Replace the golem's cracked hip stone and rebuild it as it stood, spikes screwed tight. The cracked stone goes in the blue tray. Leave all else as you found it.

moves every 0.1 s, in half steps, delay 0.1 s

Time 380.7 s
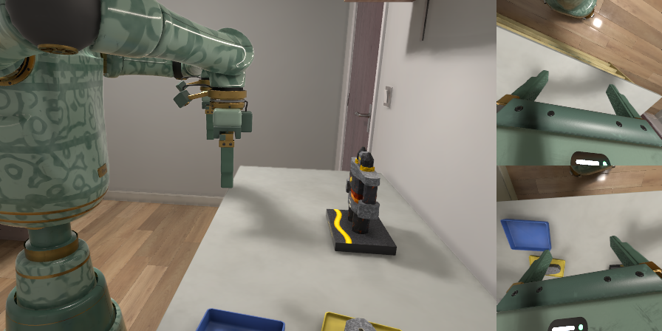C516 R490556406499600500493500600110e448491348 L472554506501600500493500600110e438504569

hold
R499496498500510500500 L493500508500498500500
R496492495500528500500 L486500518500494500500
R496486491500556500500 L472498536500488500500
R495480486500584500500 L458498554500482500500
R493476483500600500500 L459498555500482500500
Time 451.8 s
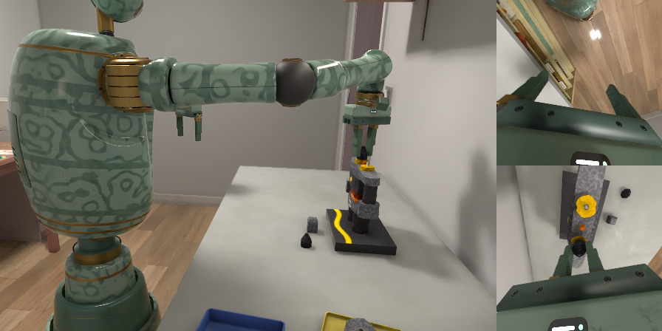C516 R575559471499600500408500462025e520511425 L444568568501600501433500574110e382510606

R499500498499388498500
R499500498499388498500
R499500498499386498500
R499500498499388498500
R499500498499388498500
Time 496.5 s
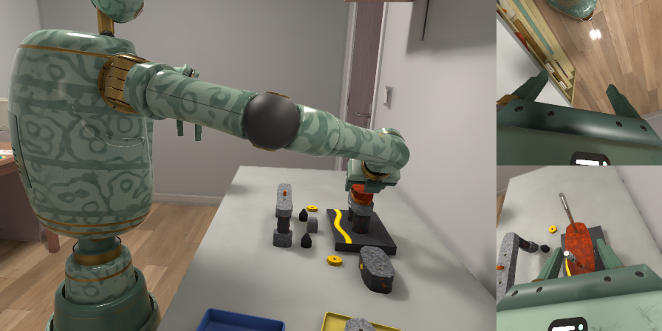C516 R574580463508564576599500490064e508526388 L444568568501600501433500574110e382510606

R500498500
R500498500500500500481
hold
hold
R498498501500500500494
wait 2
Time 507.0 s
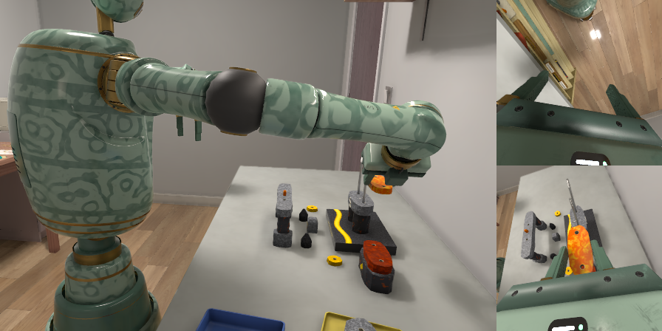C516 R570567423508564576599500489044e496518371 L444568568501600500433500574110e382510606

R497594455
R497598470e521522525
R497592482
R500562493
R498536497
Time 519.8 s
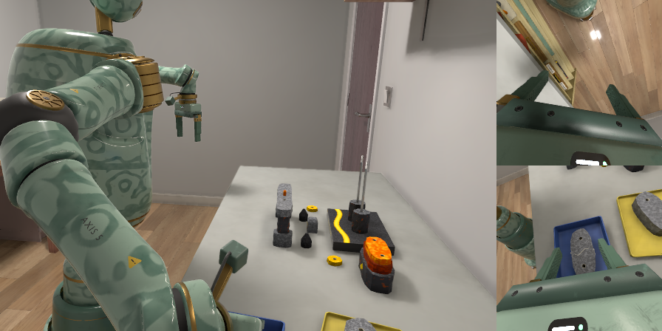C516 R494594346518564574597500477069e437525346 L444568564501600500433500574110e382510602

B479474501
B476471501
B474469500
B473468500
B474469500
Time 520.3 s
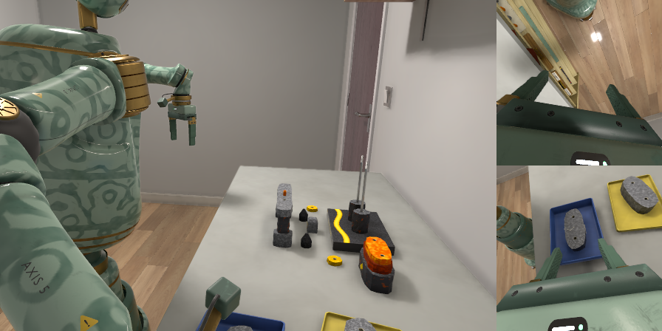C516 R493595326518564575597500477069e435525326 L441568544501600501432500574110e380510582

B477472501
B480476501
B484480501
B488486500
B494493500
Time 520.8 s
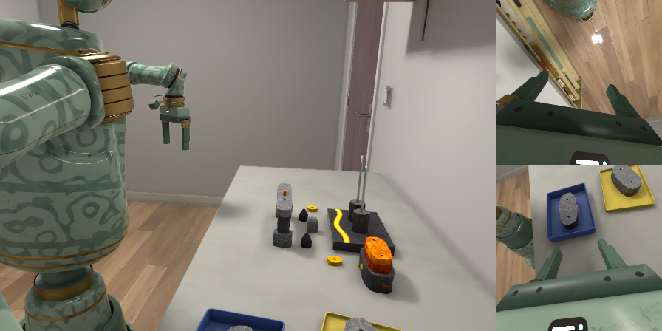C516 R492595311517564575597500477069e434525311 L440568529501600501432500574110e378510567

hold
hold
hold
hold
R499500498
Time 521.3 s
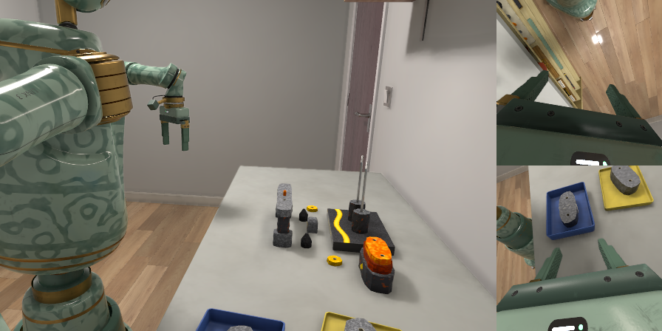C516 R492595311517564575597500477069e434525311 L440568529501600501432500574110e378510566

hold
hold
hold
R501500502
R515498514
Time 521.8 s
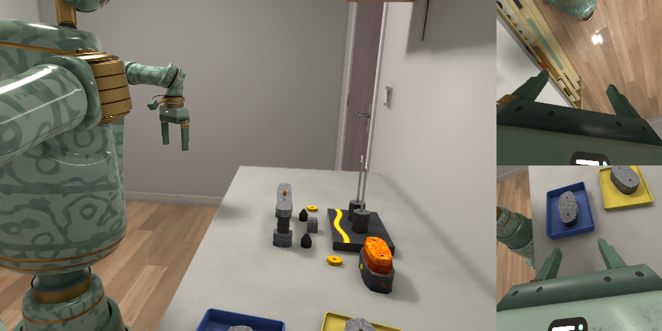C516 R492595311517564575597500477069e433525311 L440568529501600501432500574110e378510566

R533498528500498500500
R556498548500496500500
R576498566500496500500
R585496574500496500500
R588496575500496500500e554516505
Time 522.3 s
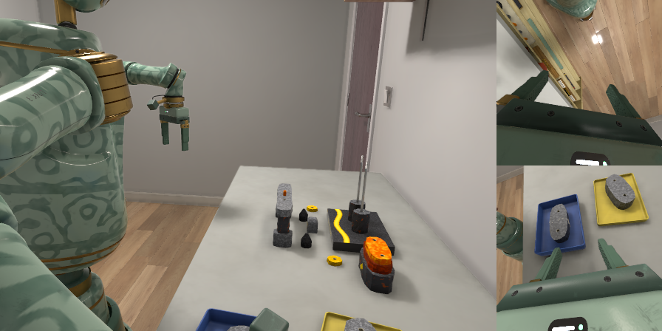C516 R505594322515564575598500480069e438526311 L440568529501600501432500574110e378510566

R588496575500496500500e559518509
R588496575499496498500
R585496574499496498500
R586496576500496500500
R588496575500496500500e583504525
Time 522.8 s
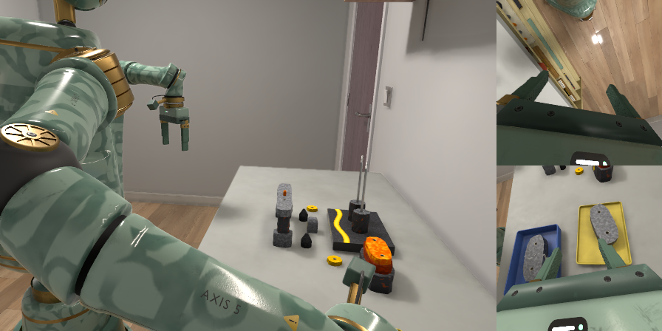C516 R528594342512564576599500484069e455529313 L440568529501600501432500574110e378510566

R584496570499496498500e581496529
R566496556e572482526
R545498537499498498500e557474523
R520500517e530484513
hold
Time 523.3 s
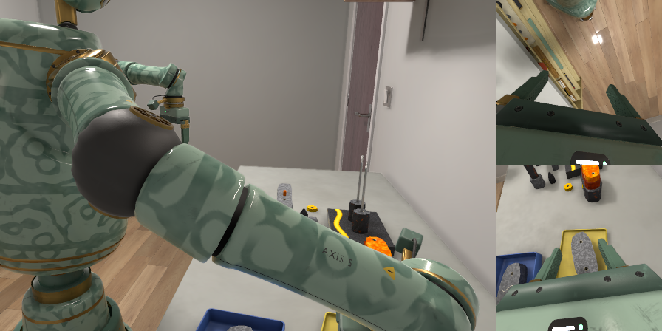C516 R546593356509565576599500488069e476525320 L440568529501600501432500574110e378510566

hold
R499500498
hold
hold
hold
R497512500503500500500
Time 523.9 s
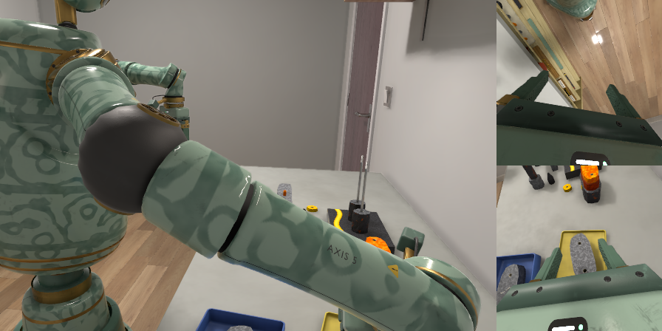C516 R546593356510565576599500487069e476525320 L440568529501600501432500574110e378510566

R497530500503498500500
R499550498
R499558498500498500500
R499546498500498500500
R497528500
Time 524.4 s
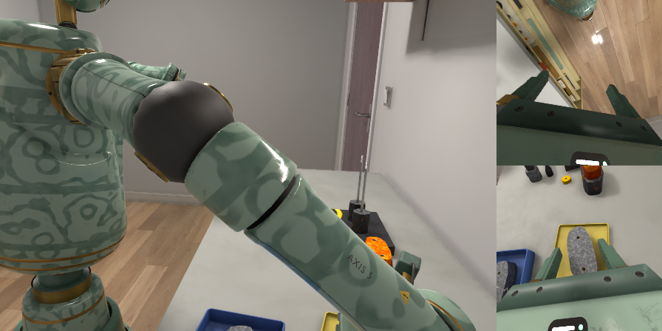C516 R545603356508564576599500489069e489520329 L440568529501600501432500574110e378510566

R497512500
hold
hold
R500498500500500500482
hold
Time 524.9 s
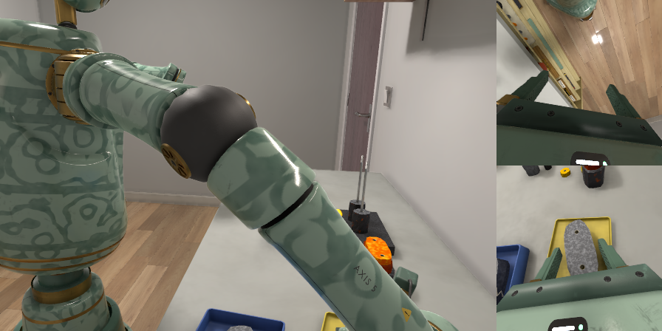C516 R545606356508564576599500489068e491521330 L440568529501600501432500574110e378510566

hold
R500498500500500500494
hold
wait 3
R500486500
R500470503
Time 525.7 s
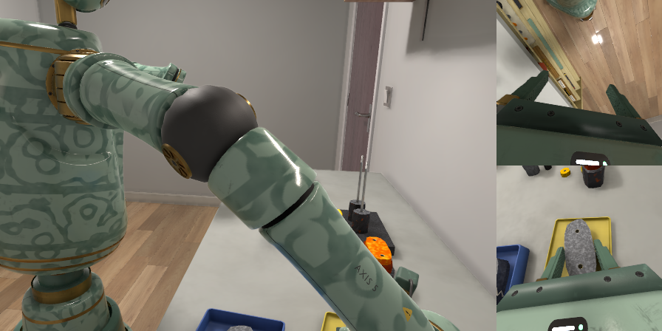C516 R545606356508564576599500489054e491521330 L440568529501600501432500574110e378510566

R501444522
R504420542502498499500e447488459 Le501500502
R508406561e457484469 Le501500502
R510406570500498500500e473486480
R513408578500496500500
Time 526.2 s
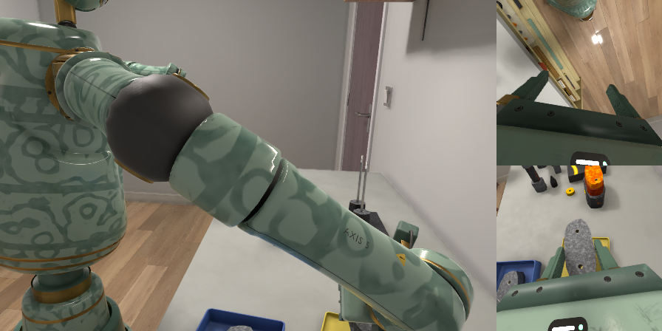C516 R546589365507565576600500490054e479517321 L440568529501600501432500574110e378510566

R514408579
R511414579503498500500
R511414582502498499500
R512416583502496499500
R512416583
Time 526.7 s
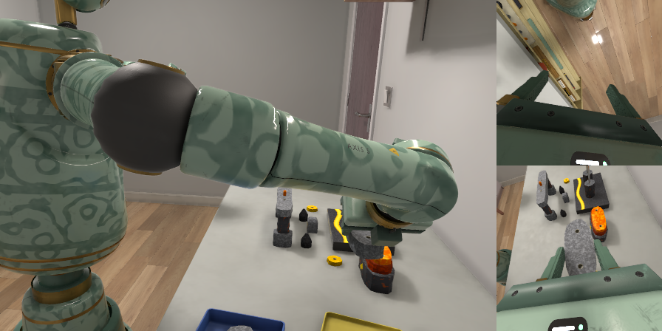C516 R550566386506565576600500493054e481516322 L440568529501600501432500574110e378510566

R512418583
R510420580502498499500
R508436564502496499500
R505456544
R503478520
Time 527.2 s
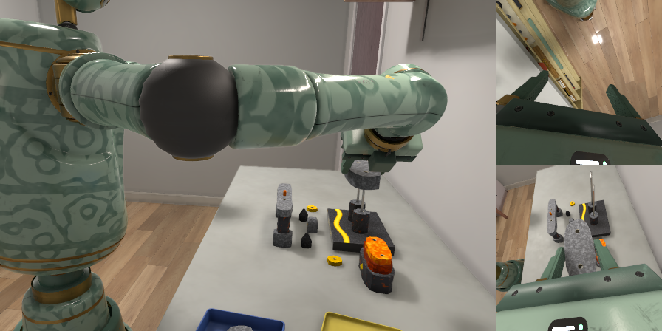C516 R553548406504564577600500495054e489514328 L440568529501600501432500574110e378510566

hold
hold
hold
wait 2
B501502500
B505506500
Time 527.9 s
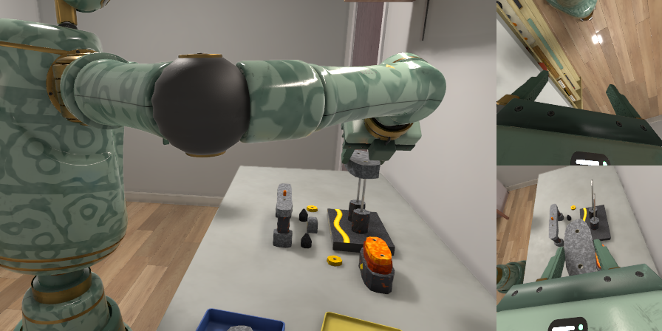C516 R554546407504564577600500495054e489514329 L440568529501600501432500574110e378510567

B511512500
B516519500
B520525500
B524529500
B526531501
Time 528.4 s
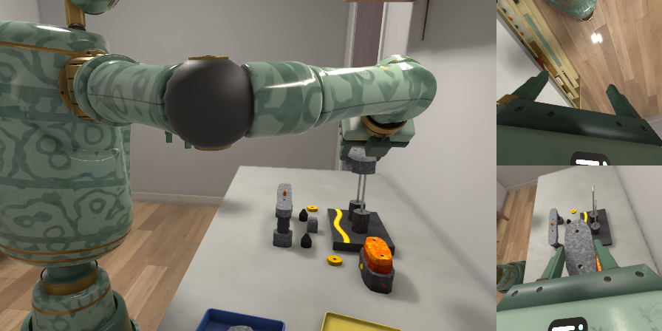C516 R555546419504564577600500495054e491514343 L441568540501600501432500574110e379510580

B527532501
B526532500
B525530500
B522527500
B518522500
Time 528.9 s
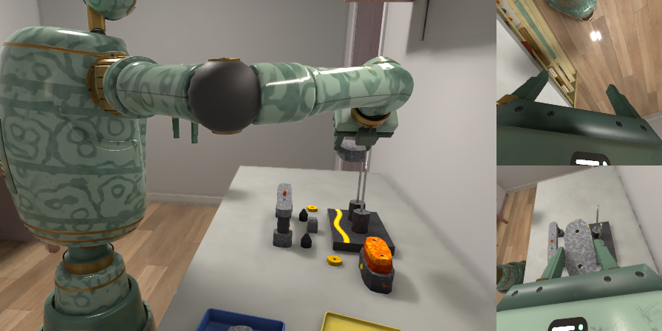C516 R557546441504564577600500496054e493514363 L443568562501600500432500573110e381510601

B513516500
B507509500
hold
hold
hold
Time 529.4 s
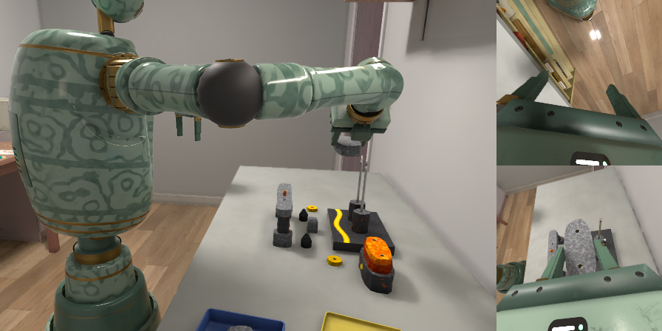C516 R557546448504564577600500496054e493514369 L443568569501600500432500573110e381510606

hold
hold
R500508500
R502518499
R503522500
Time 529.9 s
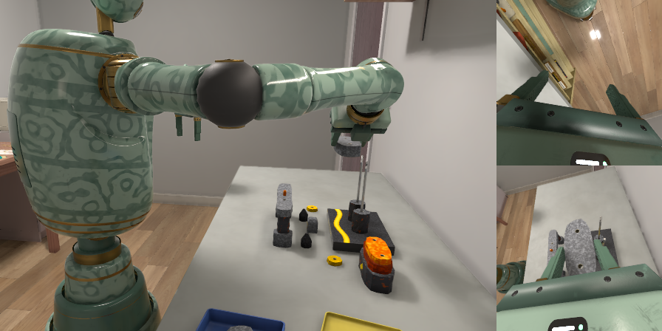C516 R558548448504564577600500496054e493514369 L443568569501600501432500573110e381510606

R501520502
R498512501
hold
hold
R500498500
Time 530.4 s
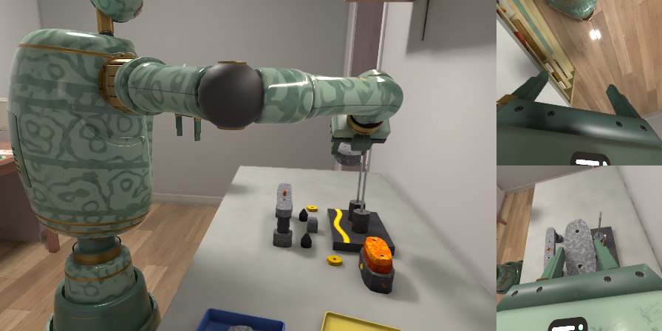C516 R558551448504564577600500496054e494514369 L443568569501600501432500573110e381510606

hold
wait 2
R514498515
R532498533498502501500
R554500552498504501500
R565502564500504500500
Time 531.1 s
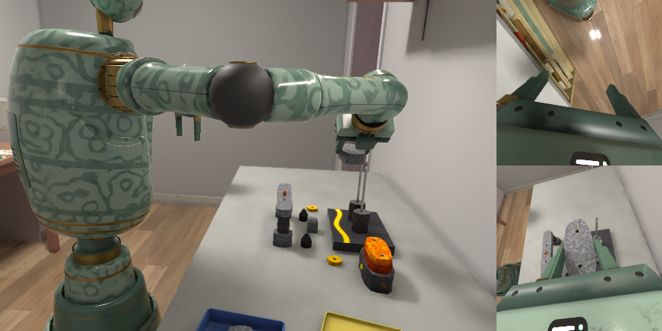C516 R563552452504565576600501495054e497514373 L443568569501600501432500573110e381510606

R557504557502504499500
R544504542
R523502521
hold
R499502498
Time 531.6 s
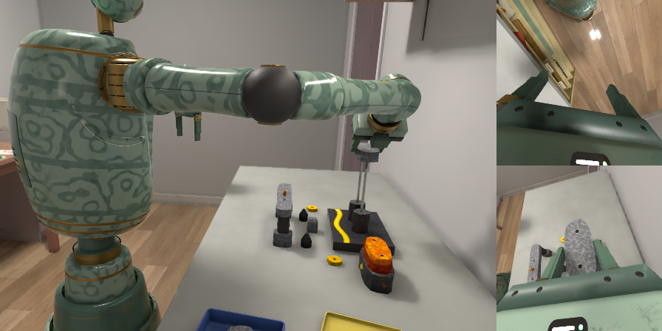C516 R574553463505564576600500493054e508515386 L443568569501600501432500573110e381510606

R499504498
R499506498
R499506498
R497504500
hold
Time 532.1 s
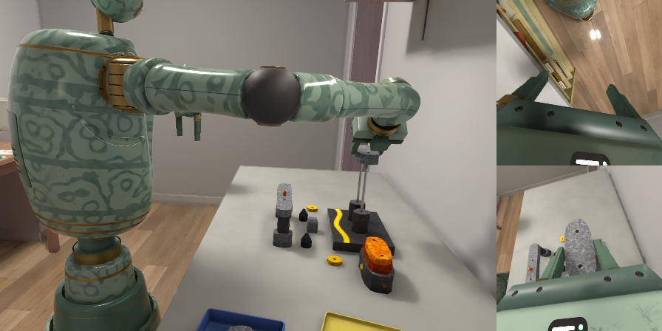C516 R574555463505564576600500493054e508516386 L443568569501600501432500573110e381510606

hold
hold
R500510500
R500520500
R499522498
R499514498
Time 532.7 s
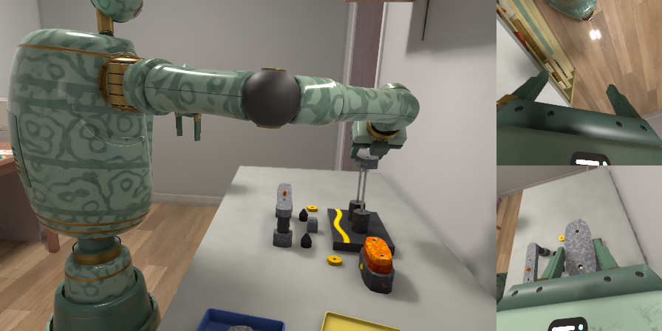C516 R574559463505564576600500493054e508517386 L443568569501600501432500573110e381510606

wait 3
R500502500
hold
R501500502
hold
R498500501
R496500501
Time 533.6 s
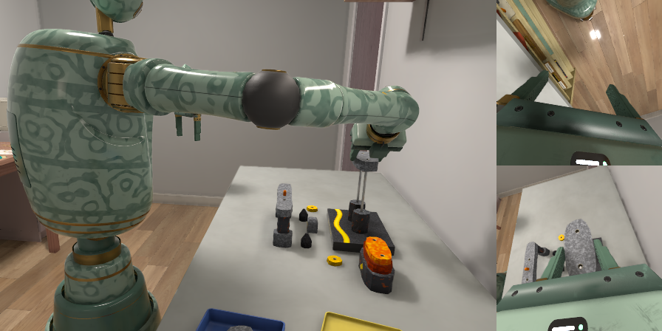C516 R574559463505564576600500493054e508517387 L443568569501600501432500573110e381510606

hold
R497500500
R498496497
R499496496
R500498497
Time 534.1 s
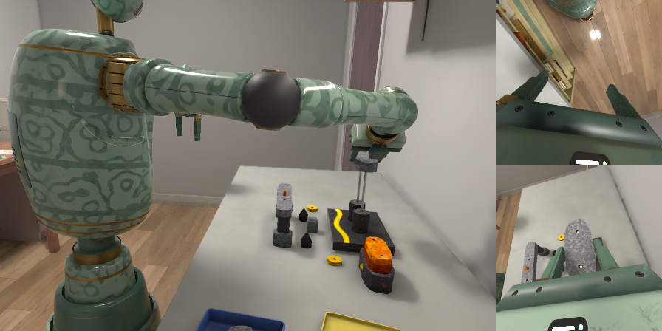C516 R574559463506564576600500493054e508517386 L443568569501600501432500573110e381510606

R503498500
hold
R501496502
R501498502
R498500501
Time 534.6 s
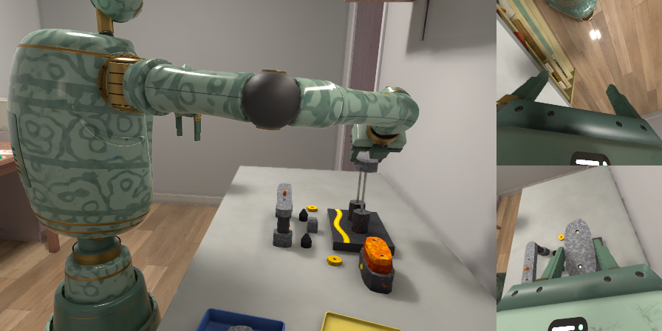C516 R574559463505564576600501493054e508517387 L443568569501600501432500573110e381510606

hold
hold
hold
R498516501
R498540501
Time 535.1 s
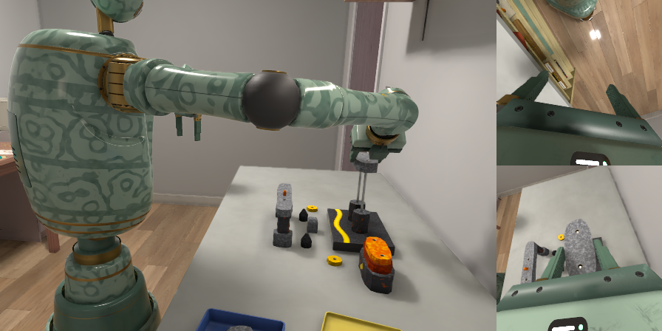C516 R574561463506564576600500493054e508518387 L443568569501600501432500573110e381510606

R498576501e504518509
R498598501
R498600501
R498586501
R498556501
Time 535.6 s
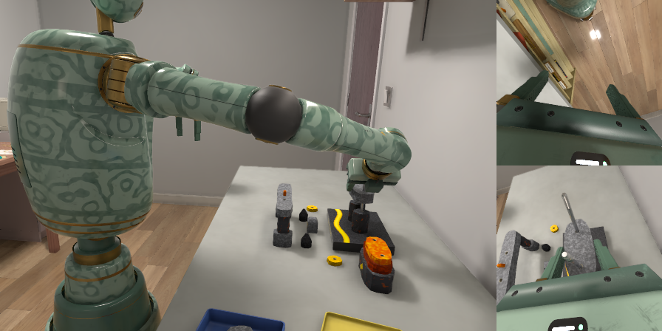C516 R574584463505564576600500493054e510525391 L443568569501600501432500573110e381510606

R498528501
R498508501
hold
hold
R500502503497500500515
hold
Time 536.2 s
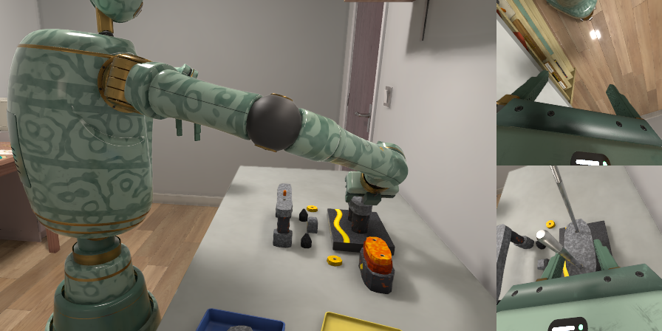C516 R574587463506564577600500492054e510527391 L443568569501600501432500573110e381510606

hold
R499498498500500500500
hold
R499486498
R500472500
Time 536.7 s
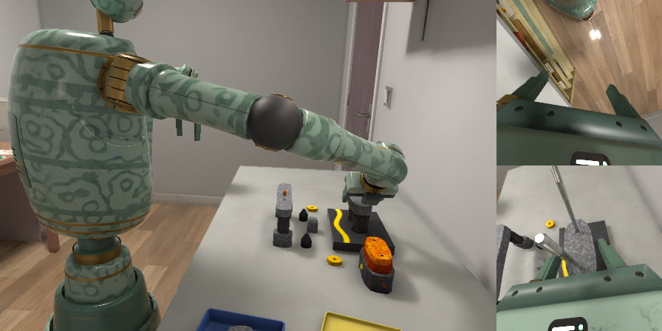C516 R574587464506564576600500493069e510527392 L443568569501600501432500573110e381510606

R499452498
R498442494
R498448477500502500500
R493464458500502500497
R492484429500502500500
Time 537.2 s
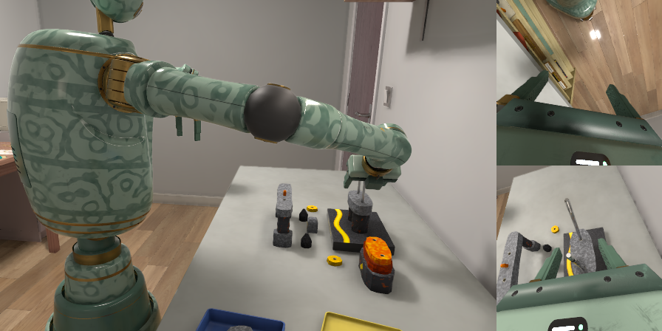C516 R574576461506565576600500491068e507521386 L443568569501600500432500573110e381510606

R489500411500502500497
R487510402500504500500
R486514404
R486518404501502502500
R489522404500504500496
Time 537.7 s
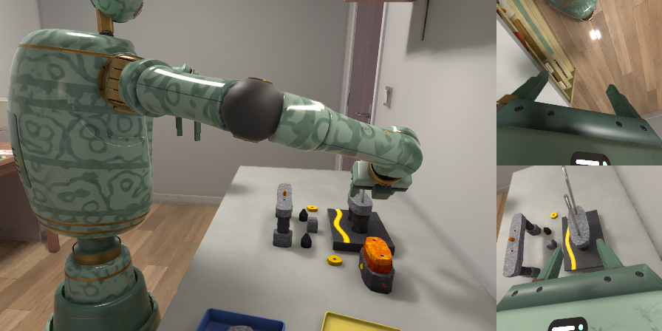C516 R571576440508565576599500489063e500520376 L443568569501600500432500573110e381510606

R490524406500504500500
R490522413
R491516434500502500500
R493512458
R496506478
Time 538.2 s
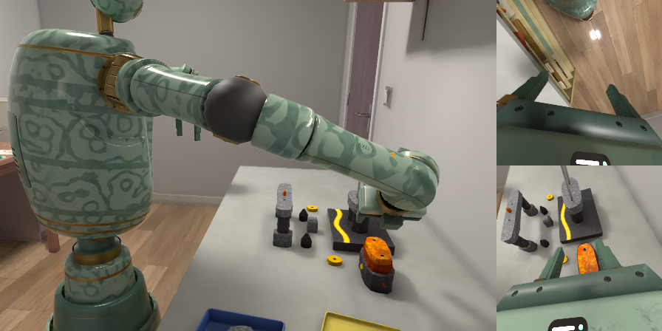C516 R568582416511564576599500486059e495520371 L443568569501600501432500573110e381510606

hold
hold
hold
hold
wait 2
R504512499500498500500
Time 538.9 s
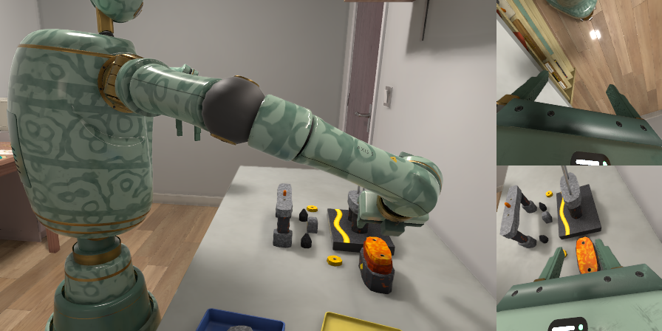C516 R568582414511564576599500486059e495520371 L443568569501600501432500573110e381510606

R509528498500494500500
R508548497
R506558498500496500500
R502546499500498500500
R500526500
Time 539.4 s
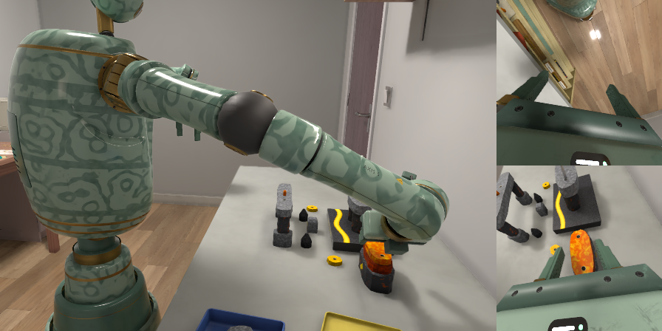C516 R569594414508564576600500490059e500526377 L443568569501600501432500573110e381510606

R499510498
hold
hold
R500498500500500500481
hold
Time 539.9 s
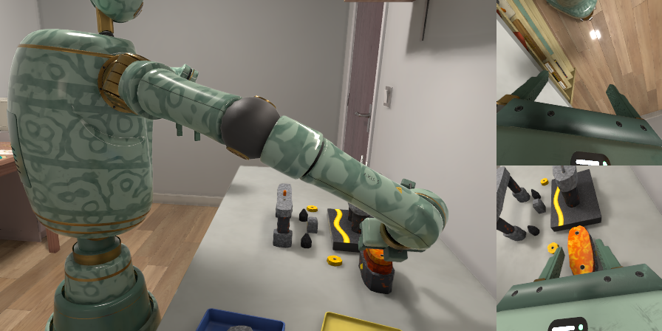C516 R569595414508564576599500490044e501527378 L443568569501600501432500573110e381510606

hold
hold
R498500501500500500494
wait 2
R499492498
R500478500
R499446506
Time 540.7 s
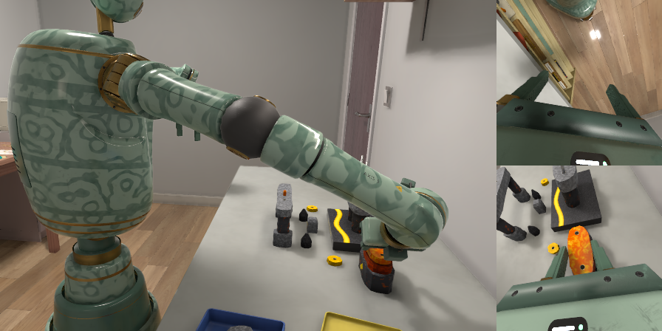C516 R569593414508564576599500490044e500526377 L443568569501600501432500573110e381510606

R495418514
R489402528
R485400544500502500500
R483406557
R480412567502502499500
